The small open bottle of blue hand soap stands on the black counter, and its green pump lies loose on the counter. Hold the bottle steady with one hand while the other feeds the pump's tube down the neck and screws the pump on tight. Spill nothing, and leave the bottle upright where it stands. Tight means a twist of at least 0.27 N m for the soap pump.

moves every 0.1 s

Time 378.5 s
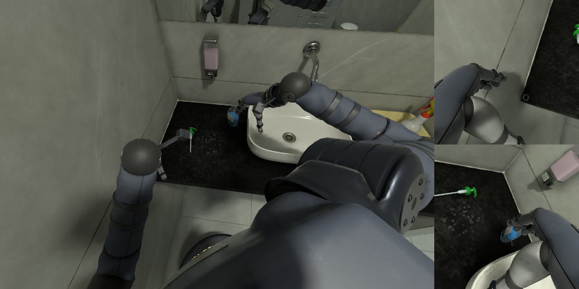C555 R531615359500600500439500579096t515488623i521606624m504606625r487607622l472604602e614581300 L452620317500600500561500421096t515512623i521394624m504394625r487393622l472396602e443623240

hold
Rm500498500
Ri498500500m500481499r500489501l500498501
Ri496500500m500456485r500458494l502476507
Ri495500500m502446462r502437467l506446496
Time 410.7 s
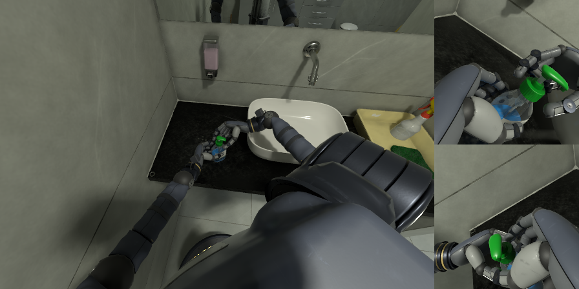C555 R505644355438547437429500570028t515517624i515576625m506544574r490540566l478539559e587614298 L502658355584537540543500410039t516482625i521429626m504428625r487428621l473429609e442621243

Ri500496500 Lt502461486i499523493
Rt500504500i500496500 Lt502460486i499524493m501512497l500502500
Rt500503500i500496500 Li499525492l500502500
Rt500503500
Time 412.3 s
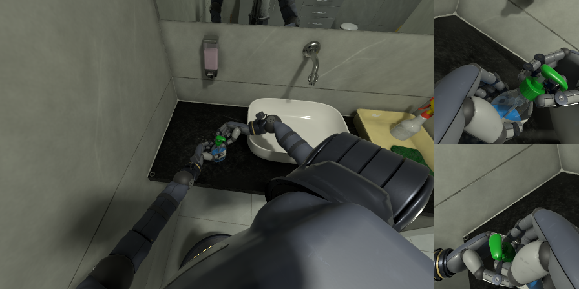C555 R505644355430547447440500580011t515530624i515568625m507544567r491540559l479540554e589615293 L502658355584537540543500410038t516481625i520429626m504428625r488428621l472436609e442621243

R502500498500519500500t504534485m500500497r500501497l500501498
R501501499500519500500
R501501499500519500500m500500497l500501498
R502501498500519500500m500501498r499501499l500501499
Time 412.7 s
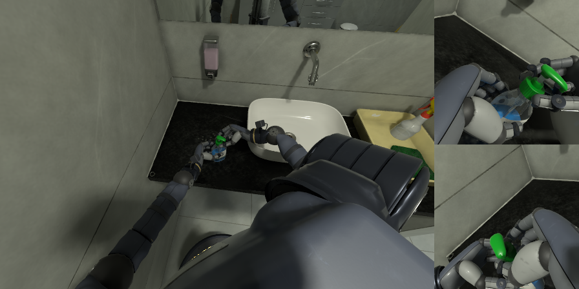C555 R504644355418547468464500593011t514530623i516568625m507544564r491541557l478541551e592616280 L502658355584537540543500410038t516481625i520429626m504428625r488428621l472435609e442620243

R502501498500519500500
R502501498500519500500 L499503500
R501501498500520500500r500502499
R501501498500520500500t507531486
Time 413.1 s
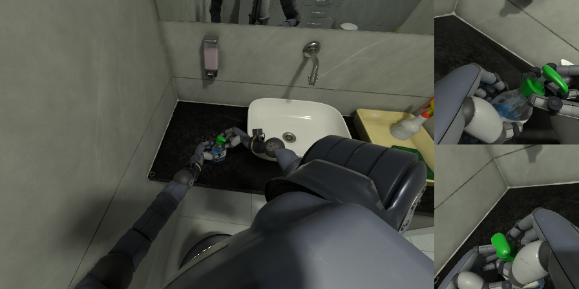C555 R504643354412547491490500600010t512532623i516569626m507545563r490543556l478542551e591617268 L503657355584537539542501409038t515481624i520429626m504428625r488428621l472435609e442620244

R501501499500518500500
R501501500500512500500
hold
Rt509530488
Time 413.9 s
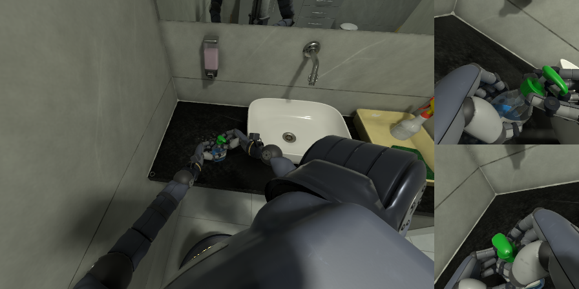C555 R505643354412547503503500600011t512531623i515569626m507545563r490543556l478542551e585620258 L503657355584537539542501409038t515481624i520429626m504428626r488428621l472435609e442620244

R503502501t501499500i502502500
R503502501t500498500i500503500
R502501501500499499500t500497500i500503500
R500501501500496499500t501491501i500505500m500499505r500498504l501498502e512495511
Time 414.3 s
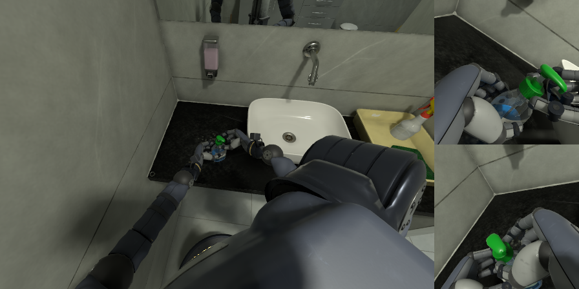C555 R505644355412547503503500600017t512527623i516573626m507545563r490543556l478542551e585620259 L502658355584537540543500410038t516481625i520429626m504428625r488428621l472435609e442620244

R499500502500493499500t502490501i499502499m500499506l501497503
R499500502500491498500t502494501i499500499m500500506r500498506l500498505
R499500501500492499500m500500506
R499500501500495499500m500499505r500500504l500499503
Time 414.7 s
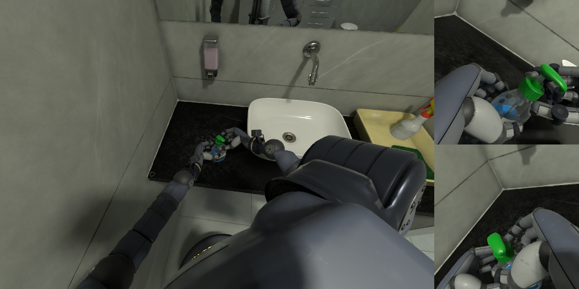C555 R505644355413549492491500600025t514519624i515575625m507544572r490541562l478539556e592616267 L502658355584537540543500410038t516481625i520429626m504428625r488428621l472435609e442620243

R499500500r500500502l501500502
Rr500500502l501500502
Rr500500502
Rl500500501
Rt501504500i500497500
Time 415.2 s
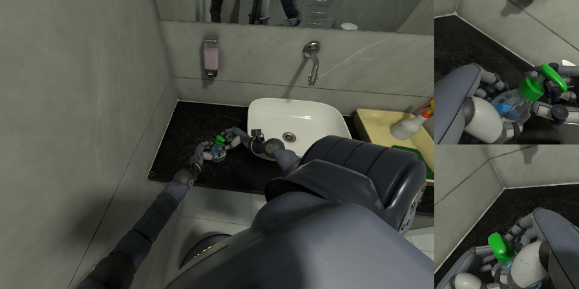C555 R505644355413549492490500600025t514519624i515575625m507543574r490541565l479539559e593616268 L502658355584537540543500410038t516481625i520429626m504428625r488428621l472435609e442620243

Ri500496500
Rt501504500i500496500
Rt500503500i500496500
Rt500503500i500501500
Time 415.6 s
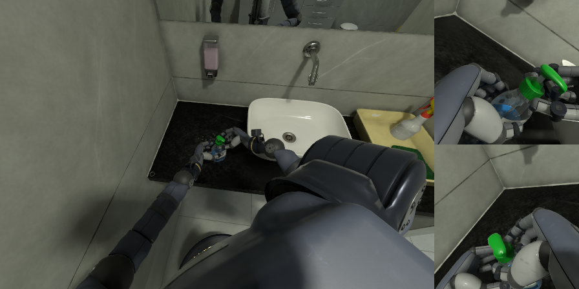C555 R505644355413549492490500600019t515524624i515571625m507543574r490541566l479539559e593616268 L502658355584537540543500410038t516481625i520429626m504428625r488428621l472435609e442621243

Rt500503500
Rt500503500
Rt500503500
Rt500503500
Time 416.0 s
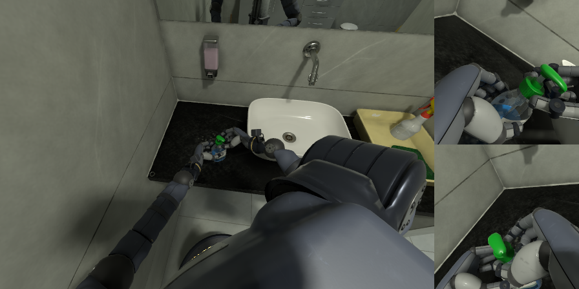C555 R505644355413549492490500600015t515528624i515573625m507543574r490541566l479539559e593616268 L502658355584537540543500410038t516481625i520429626m504428625r488428621l472435609e442621243

Rt500503500
Rt500503500 Li500525492m500513495r500504500
Rt500501500i500497500
Rt500508498i501490499m500500498r500500498l500501499
Rt501515495i502484496m500500497r500500497l501500497
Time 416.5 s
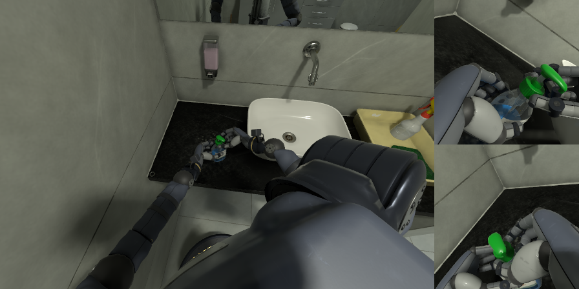C555 R505644355413549492490500600013t515529624i515571625m507543573r490541565l479539559e593616268 L502658355584537540543500410038t516481625i521429626m504428625r487429622l472436609e442620243

Rt501517494i502483495m500500497l501501497
Rt501518494i502482495m500500497r500500497
Ri502483496m500500497r500500497l501501498
Rm500500497l500500498
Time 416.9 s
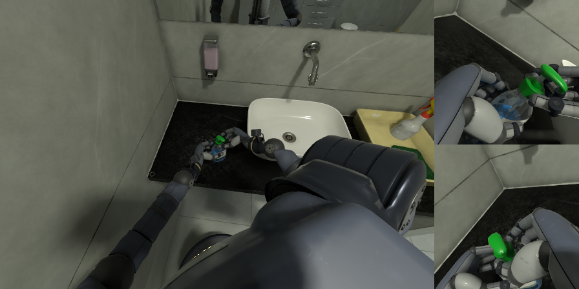C555 R505644355413549492490500600011t515530624i515570625m507543569r490541561l479540555e593616268 L502658355584537540543500410038t516481625i521429626m504428625r487429622l472436609e442621243

Rm500500497r500500497l500500498
Lt500470491i500519495m501510497
Rm500500497r500501497l500501498 L499502499t500489498i500507499m500503499r500501500
Lt500501500i500499500m500499500r500499500l500499500
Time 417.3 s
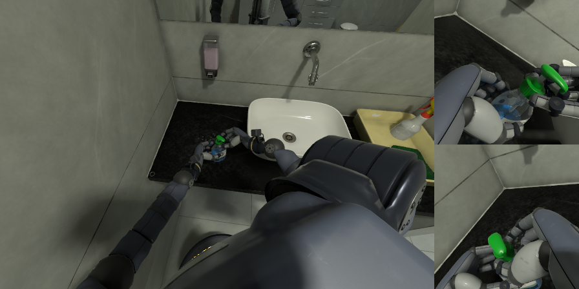C555 R505644355413549492491500600012t515530624i515570625m507543565r490541558l479540553e593616268 L502658355584537540543500410039t517482625i522429626m504428625r487428622l472436609e442621243

L499501499t500502500i499498500m499498500r500498500l500497500
Rm500501499r499501499l500501499 L499500499t499503500i499497500m500497500r500496500l500496500
Lt499503500i500496500m500496500r500495500l500495500
L499498499t499508500i500488499m500489500r500489500l499482500
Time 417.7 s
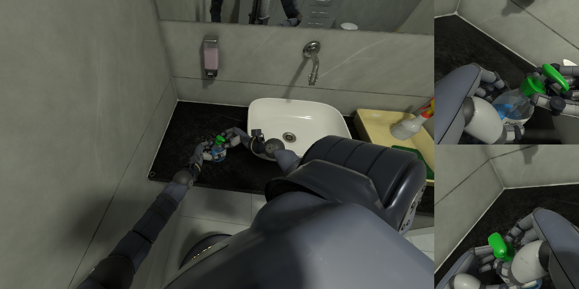C555 R505644355413549492491500600012t515530624i515570625m507544563r490542557l478541551e593616267 L502658355584537540543500410046t517485625i521425626m504424625r487424622l473431609e442621243

L495496495t499513500i500484499m500483500r500484500l499477499
Re504497503 L491495493t499510500m500489500r500488500l500482498
Re515488513 L492497495l501493499
Re525478522 L497499498i500499500l501498500
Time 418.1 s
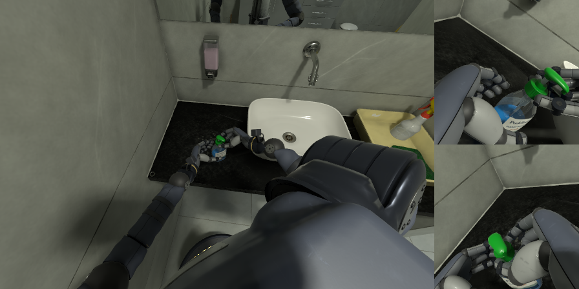C555 R505644355413549492490500600012t515530624i515570625m507544563r490542556l478542551e596614270 L499656353584537540543500410073t515497625i521409625m504410625r487409622l472408608e440622240

Re526474527
Re522475527 Lt500499500
Re517478524
R499500500e512482521
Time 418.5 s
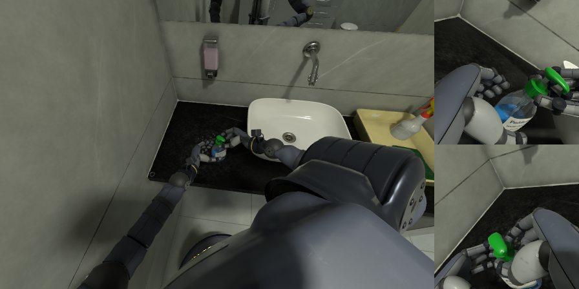C555 R505644355413549492490500600012t515530624i515570625m507544563r490542556l478542551e605603281 L499657352584537540543500410072t515497625i521409625m504410625r487409622l473409609e439622240

Re509486517
Rt502517495m500501499r500501499
Re504491510
hold
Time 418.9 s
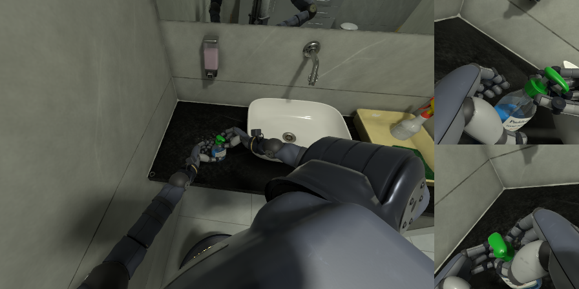C555 R505644355413549491490500600012t515530624i515570625m507545563r490543556l478542551e608598286 L499657352584537540543500410072t515497625i521409625m504410625r487409622l473409609e439622240

Re503493508
hold
Re502495506
hold
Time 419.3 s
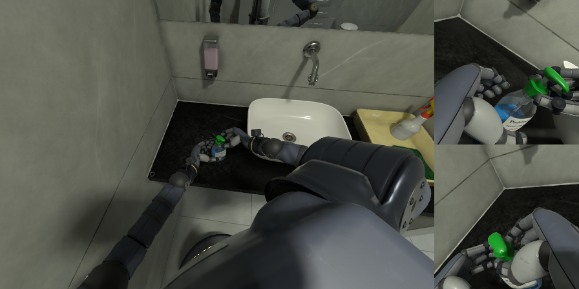C555 R505644355413549492490500600012t515530624i515570625m507545562r490543556l478542551e609596289 L499656353584537540543500410072t515497625i521409625m504410625r487409622l473409609e439622240

Re502495505
hold
hold
Re502496504 L499499499
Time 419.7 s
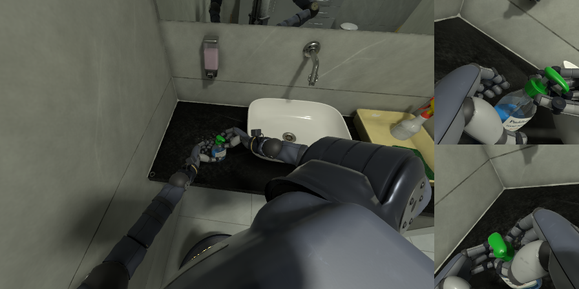C555 R505644355413549492490500600012t515530624i515570625m507545562r490543556l478542551e610595290 L499657352584537540543500410072t515497625i521409625m504410625r487409622l473409609e439622240

R500496500 L492495493
R500490500 L482491486
R501485504500503501500 L483485480e482506477
R503483509500507500500 L491480477
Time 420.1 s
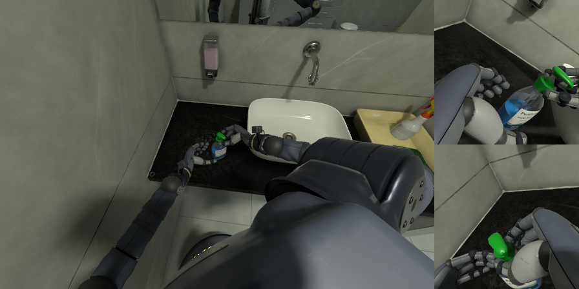C555 R505640355413549493492500600012t515530624i515571625m507545562r490543556l478542551e611592291 L494653347584538540543500410072t515497625i521409625m504410625r487409622l473409609e434624232

R506487515500512500500 L498482481
R508494520501516500500 L502488488
R508499523501518500500e482530478 L503494495
R508500524500518500500e479530481 L501498499
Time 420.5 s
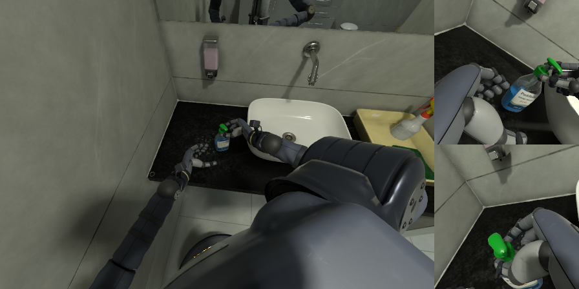C555 R509637366414549515517500599012t515531624i515571625m507545562r490543556l478542551e607601284 L494647341584538540543500410072t515497625i521409625m504410625r487409622l473409609e434626226

R508500523500518500500t504517495i502482495e475531482
R507500522500518500500
R507499522500518500500
R507499523500518500500
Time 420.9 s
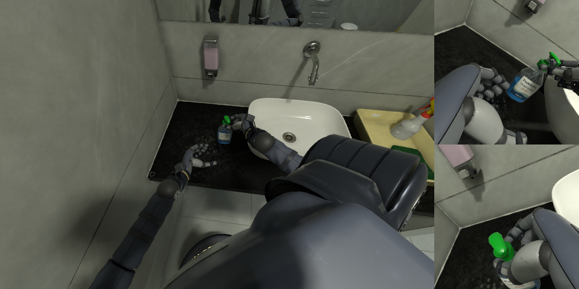C555 R512637377421549537543500591012t516530624i515570625m507545562r490543556l478542551e595614277 L494647342584537540543500410072t515497625i521409625m504410625r487409622l473409609e434626226

R507500523500518500500
R507500523500518500500
R507500523501518500500
R507499523501517500500t501517495
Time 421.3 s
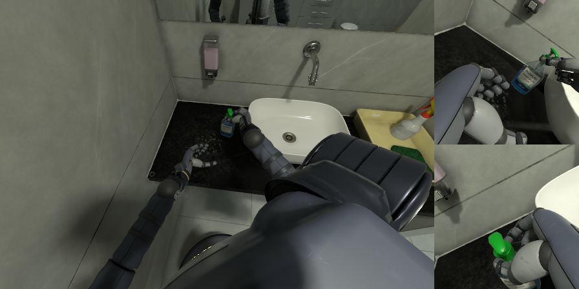C555 R516637388434549557565500576012t516530624i515570625m507545562r490543556l478542551e577625274 L494647341584537540543500410072t515497625i521409625m504410625r487409622l473409609e434626226

R507500523500518500500e460514507
R506500523500518500500e464510513
R505500523500518500500e469507517
R506499523500518500500e474504522
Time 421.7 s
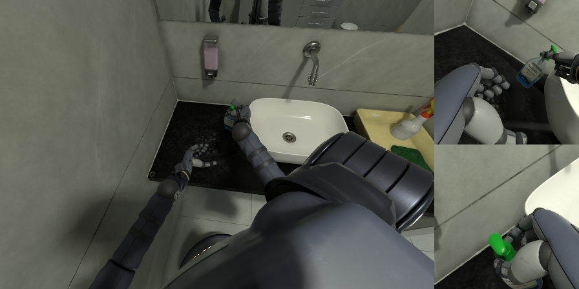C555 R519637399451549572583500556012t515530624i515570625m507545562r490543556l478542551e562630279 L494647341584537540543500410072t515497625i521409625m504410625r487409622l473409609e434626226

R506499524500518500500e477500526
R506500524500517499500e479498528
R505501520500515499500e480498523
R504503515500512500500e481498517
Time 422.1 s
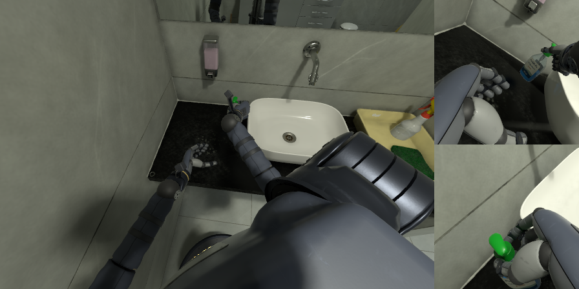C555 R523638409469549582594500535012t515530624i515570625m507545562r490543556l478542551e553629290 L494647341584537540543500410072t515497625i521409625m504410625r487409622l473409609e434626226

R502505509500507500500
R501507503
R501509500
R500509499
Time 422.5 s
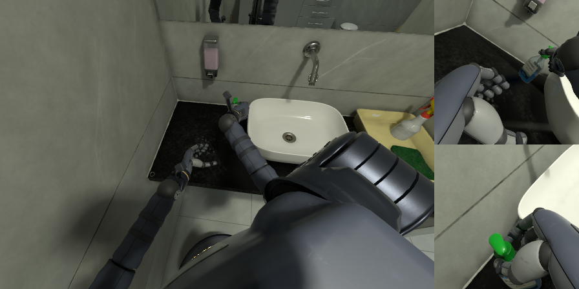C555 R523641410473549583595500531012t515530624i515570625m507545562r490543556l478542551e549629292 L494647342584537540543500410072t515497625i521409625m504410625r487409622l473409609e434626226

R500507499
R500506499
hold
R500501500
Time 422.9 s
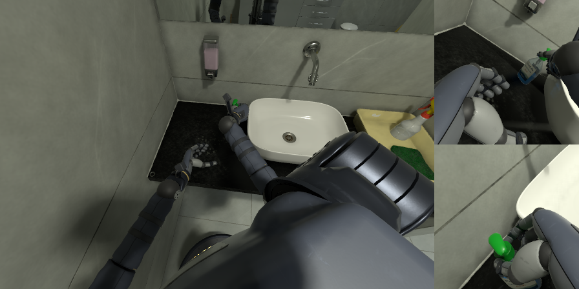C555 R523644410473549583595500531012t515530624i515570625m507545562r490543556l478542551e549629292 L494647342584537540543500410072t515497625i521409625m504410625r487409622l473409609e434626226

hold
hold
R500500499t501515496i503485497
Rt500506499i501494499
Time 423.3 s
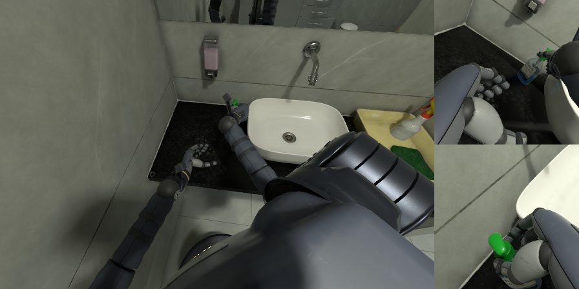C555 R523644410473549583595500531013t516530624i516570625m507545562r490543556l478542551e549629292 L494647342584537540543500410072t515497625i521409625m504410625r487409622l473409609e434626226

R500501499t500499500i499500500
R501500497t500498500i499502500
R504498490t500497500i500503500e511501495
R506494482t500497500i500504500e516501489
